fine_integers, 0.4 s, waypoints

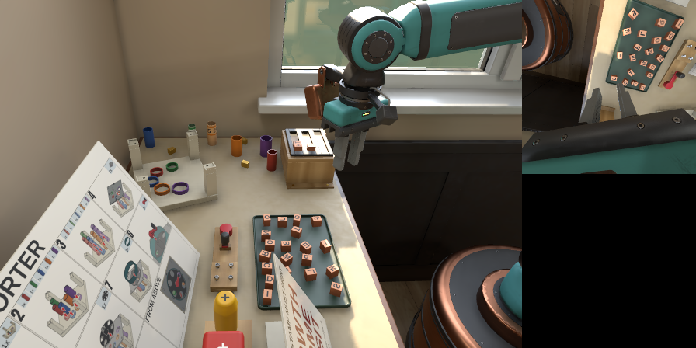R 660 0 201, 0 0 -100, 88 47 0, 27. Camera 871 588 572, -7 -82 -56, -100 6 3
65975,-49,20068,16183,26899,-10,2680

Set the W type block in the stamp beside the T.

68313,8636,8131,16430,26812,-44,2680
